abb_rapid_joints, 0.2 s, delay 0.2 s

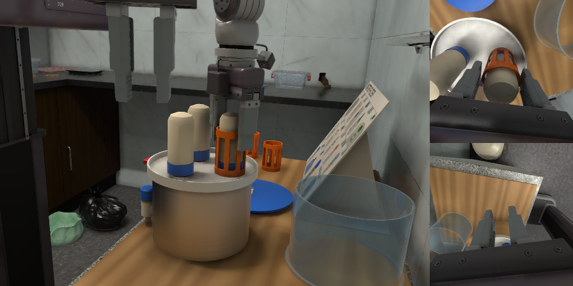R joints 26 36 26 77 0 39 -135, 470 -388 328, 0 -1 -100, -94 -33 0, 26. L joints -34 63 24 52 0 41 -92, 483 -93 210, 0 1 -100, 81 -59 -1, 64. Torso joints 936. Base. Camera 636 -704 375, -28 92 -27, 95 30 4
T_ROB_R: MoveAbsJ [25.8,36.4,26.4,77.4,-0.3,39.4,-135.1], vmax, fine, tool0;
T_ROB_R: g_MoveTo 25.6;
T_ROB_L: MoveAbsJ [-33.8,62.9,23.8,52.1,-0.4,41.3,-91.8], vmax, fine, tool0;
T_ROB_L: g_MoveTo 64.1;
Set_torso [935.7];
Set_base [0.0,0.0,0.0];

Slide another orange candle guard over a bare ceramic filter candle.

T_ROB_L: MoveAbsJ [-33.7,54.4,24.0,57.2,-0.4,44.6,-92.0], vmax, fine, tool0;
Set_base [-0.1,-0.1,0.0];
